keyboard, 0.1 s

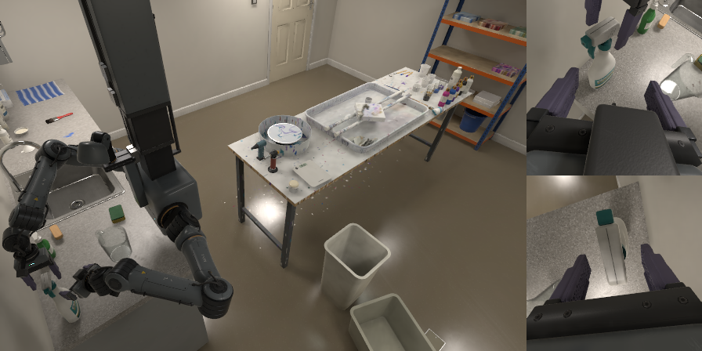R -762 1070 573, 12 98 -17, -84 0 -55, 70. L -626 1027 547, -76 58 29, 36 0 93, 94. Base. Camera 1324, 2 68 73, 100 -2 0

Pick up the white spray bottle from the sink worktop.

R> f3
